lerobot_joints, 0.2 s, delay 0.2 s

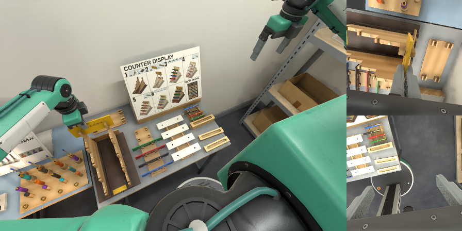R joints 73 53 -53 128 -83 115 -107, 437 -244 1255, 0 0 -100, 0 -100 0, 110. L joints 66 71 -80 101 80 -78 -56, 532 452 1023, 0 -1 -100, 100 5 0, 3. Torso joints 806. Base. Camera 120 272 1580, 49 -25 -83, -39 -92 5
{"right_j1.pos": 73.4, "right_j2.pos": 52.8, "right_j3.pos": -52.6, "right_j4.pos": 127.7, "right_j5.pos": -83.1, "right_j6.pos": 115.0, "right_j7.pos": -106.8, "right_grip.pos": 100, "left_j1.pos": 66.1, "left_j2.pos": 70.9, "left_j3.pos": -80.4, "left_j4.pos": 101.4, "left_j5.pos": 80.0, "left_j6.pos": -78.5, "left_j7.pos": -56.1, "left_grip.pos": 3, "t1.pos": 806.1, "forward.pos": 0.0, "left.pos": 0.0, "turn_left.pos": 0.0}

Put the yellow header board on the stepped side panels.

{"right_j1.pos": 73.5, "right_j2.pos": 52.8, "right_j3.pos": -52.6, "right_j4.pos": 127.7, "right_j5.pos": -83.1, "right_j6.pos": 115.0, "right_j7.pos": -106.8, "right_grip.pos": 100, "left_j1.pos": 65.9, "left_j2.pos": 71.0, "left_j3.pos": -80.3, "left_j4.pos": 101.3, "left_j5.pos": 80.4, "left_j6.pos": -78.2, "left_j7.pos": -56.3, "left_grip.pos": 15, "t1.pos": 806.0, "forward.pos": 0.1, "left.pos": 0.0, "turn_left.pos": 0.0}
